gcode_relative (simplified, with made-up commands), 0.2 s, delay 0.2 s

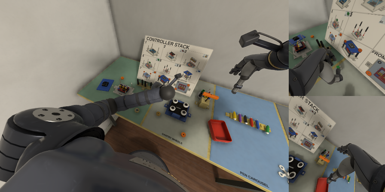R 524 -158 1093, 0 0 -100, 100 0 0, 96, tips 15 -12 123, 21 106 124, 4 106 125, -13 107 122, -28 104 102. L 551 125 852, 47 -18 -87, -35 -94 0, 17, tips 17 -25 107, 17 -69 108, 6 -43 74, -10 -40 66, -21 -39 60. Head 27 53. Camera 116 33 1361, 53 27 -80, 45 -89 0

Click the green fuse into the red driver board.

T2 G91 G1 X0.2 Y-0.1 Z-10.6 A0.0 B0.0 C0.0 S16.9
